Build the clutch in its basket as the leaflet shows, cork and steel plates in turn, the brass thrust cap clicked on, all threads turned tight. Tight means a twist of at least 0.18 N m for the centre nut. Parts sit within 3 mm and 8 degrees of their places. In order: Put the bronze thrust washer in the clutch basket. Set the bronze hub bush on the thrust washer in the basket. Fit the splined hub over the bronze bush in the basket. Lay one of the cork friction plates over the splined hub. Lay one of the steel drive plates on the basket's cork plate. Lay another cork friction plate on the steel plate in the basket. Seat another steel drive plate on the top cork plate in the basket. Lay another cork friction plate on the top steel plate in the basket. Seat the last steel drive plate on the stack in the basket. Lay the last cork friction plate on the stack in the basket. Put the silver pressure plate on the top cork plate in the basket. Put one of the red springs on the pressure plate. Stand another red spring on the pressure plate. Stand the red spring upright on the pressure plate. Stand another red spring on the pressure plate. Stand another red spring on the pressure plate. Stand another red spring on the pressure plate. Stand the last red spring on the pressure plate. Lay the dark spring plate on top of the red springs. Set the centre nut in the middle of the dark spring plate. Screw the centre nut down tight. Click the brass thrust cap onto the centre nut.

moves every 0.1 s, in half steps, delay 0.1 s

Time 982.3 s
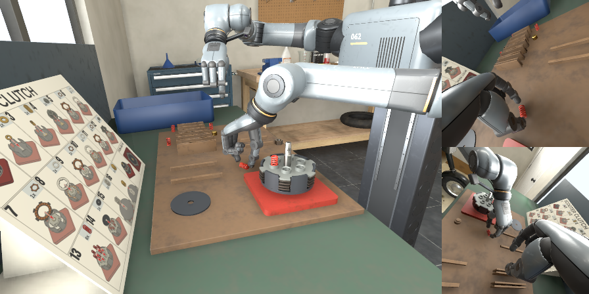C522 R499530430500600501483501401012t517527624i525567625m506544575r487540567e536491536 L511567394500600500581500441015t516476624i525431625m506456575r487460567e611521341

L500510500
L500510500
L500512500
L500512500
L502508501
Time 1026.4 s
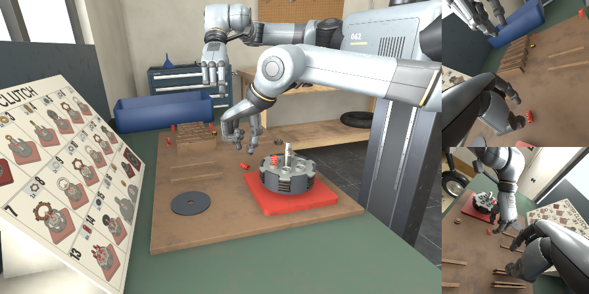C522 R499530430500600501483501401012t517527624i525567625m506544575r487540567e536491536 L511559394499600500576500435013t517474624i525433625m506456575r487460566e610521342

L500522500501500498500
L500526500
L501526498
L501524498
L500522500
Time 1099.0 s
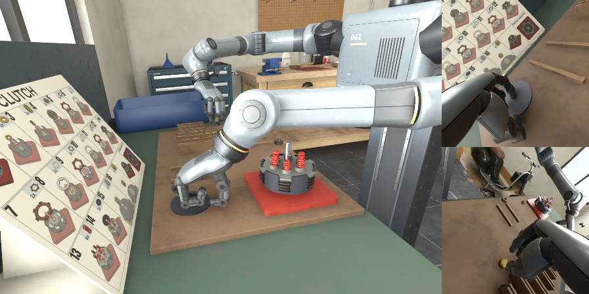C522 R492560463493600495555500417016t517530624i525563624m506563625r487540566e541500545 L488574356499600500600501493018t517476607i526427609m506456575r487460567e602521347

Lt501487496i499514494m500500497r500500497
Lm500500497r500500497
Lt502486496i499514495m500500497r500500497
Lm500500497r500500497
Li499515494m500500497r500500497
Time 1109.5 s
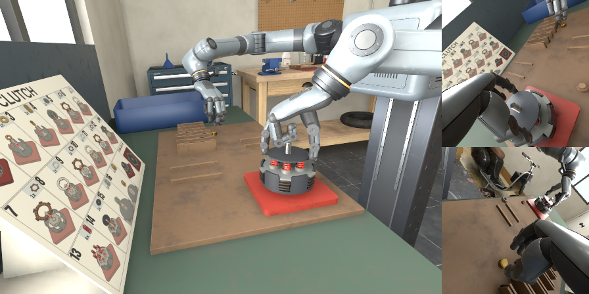C522 R492560463493600495555500417031t516523624i526570624m506570625r487540566e541500545 L531550365498600500596501472052t517499624i528407625m506455564r486457556e641511330

Lt500499500i500500501
Lt500501500i500499500
Lt500502500i500499500
Lt500502500i500499500
Lt500502500i500498500
hold
Lt500502500m500501504r500502504
L500494500t500502500m500501507r500503506
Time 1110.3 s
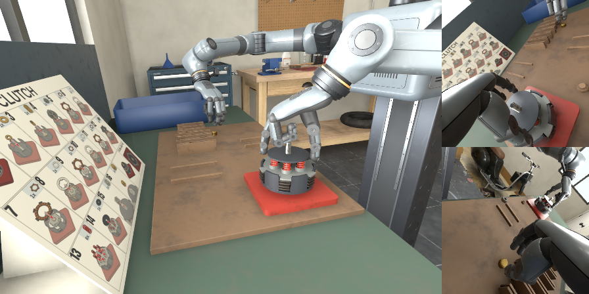C522 R492560463493600495555500417031t516523624i526570624m506570625r487540566e541500544 L532550365499600500596501472057t517503624i528403625m506455564r486457556e641510330

L500480500t500502500i500499500m500502507r500502507
L500464500m500500506r500501506
L500450500m500499505r500500504
L500448500m500499503r500500503
L501460498
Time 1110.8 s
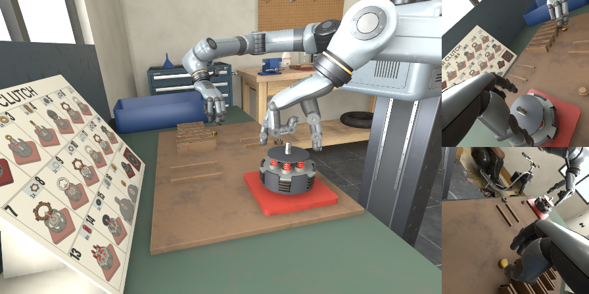C522 R492560463493600495555500417031t516523624i526570624m506570625r487540566e541500545 L531543365498600500596501472060t517505624i528402625m506457573r487460565e640508330

L500476500m500500501
L500490500
hold
hold
Lm500500501
Lt500502499i500498499m500499511
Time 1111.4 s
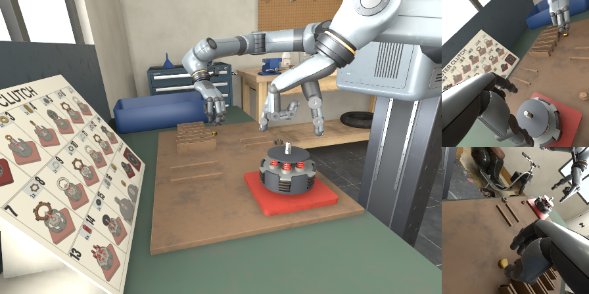C522 R492560463493600495555500417031t516523624i526570624m506570625r487540566e541500545 L531537365498600500596501472060t517505624i528402625m506456575r487460566e639506329

Lt500504499i501495499m500485534
Lt500506498i501493498m500463545
Lt500506499i501494499m500442536
Lm500456516
Lm500474502
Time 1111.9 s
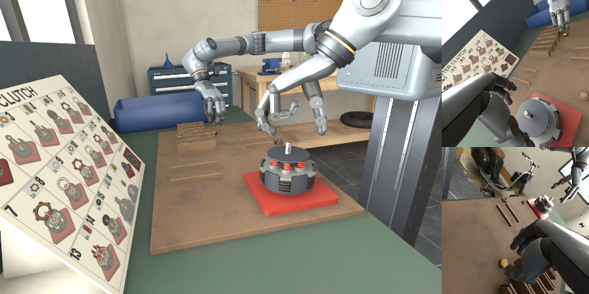C522 R492560463493600495555500417031t516523624i526570624m506570625r487540566e541500545 L531538365498600500596501472092t516512622i529394623m506412625r487460566e639506329

Lm500488499
hold
hold
L500500503500502500500m500501500e500494500
L503504512500508500500t500494502i499505501m500507500e497496500
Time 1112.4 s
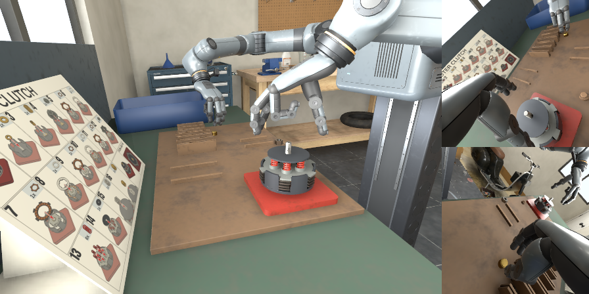C522 R492560463493600495555500417031t516523624i526570624m506570625r487540566e541500545 L531538365498600500596501472096t516513622i529394623m506393625r487460566e639506329

L505508526500516500500t500489502i499511501m500512500e494502501
L508514546500528500500t500489501i499514501m500512500
L510518566500540500500t500489500i499512500m500512500
L516526585498554499500t500490500i499512500m500512500
L518530599498564499500t500488500i499512500m500512500
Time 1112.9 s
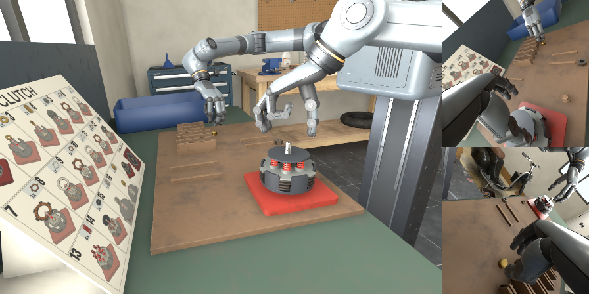C522 R492560463493600495555500417031t516523624i526570624m506570625r487540566e541500544 L533541377499600500586501449073t517499624i527410625m506409625r487460566e637507330

L518534609500568500500t500487500i499512500m500512500
L518534612501568498500t500489500i499511500m500512500
L518534612501570498500t500490500i500505500m500505500
L519534610501570498500t500498500i500504500m500504500
L519534607501568498500t500498500m500502500
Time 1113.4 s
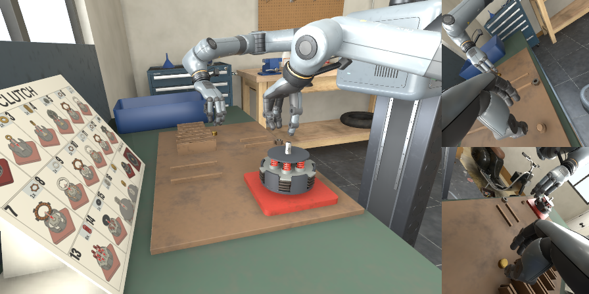C522 R492560463493600495555500417031t516523624i526570624m506570625r487540566e541500544 L538551407499600500538500407041t517482624i526426625m506425625r487460566e621516335

L518530602500562500500
L515524587500552500500t501488498i500506499m500506499r500500498
L512520567500542500500t500498500i500501500m500501500r500500501
L509514544500530500500i500499500m500499500r500500501
L505508529500518500500r500500501
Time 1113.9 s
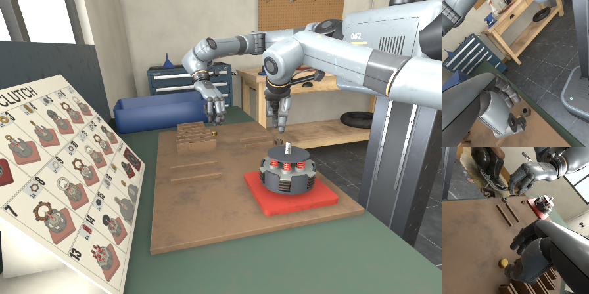C522 R492560463493600495555500417031t516523624i526570624m506570625r487540566e541500544 L541557429500600500492500400030t517476623i526430624m506430624r487460566e602523348

L502504514500508500500t500501500
hold
hold
L500516500
L500532500503500500500
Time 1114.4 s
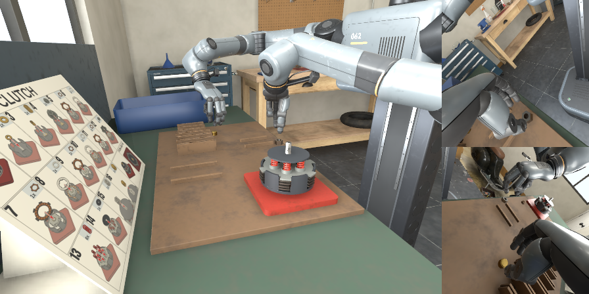C522 R492560463493600495555500417031t516523624i526570624m506570625r487540566e541500544 L542559433500600500483500401035t517479623i526427625m506427624r487460567e599523351

L499538502
L499538502
L500532500
L503524500
L502514501
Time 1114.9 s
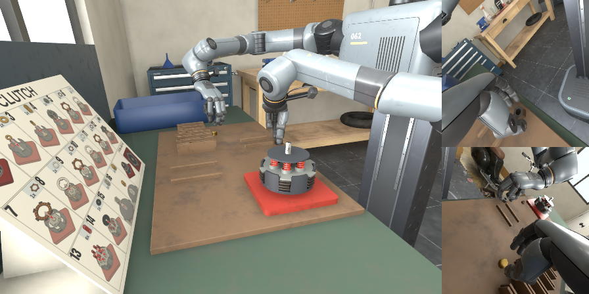C522 R492560463493600495555500417031t516523624i526570624m506570625r487540566e541500544 L542568433500600501483501401035t517479623i526427625m506427624r487460567e600527351

hold
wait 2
Lt500494500i499506500m500505500
Lt500489500i499511500m500511500
Lt500488500i499512500m500512500
Lt500498500i500501500m500501500
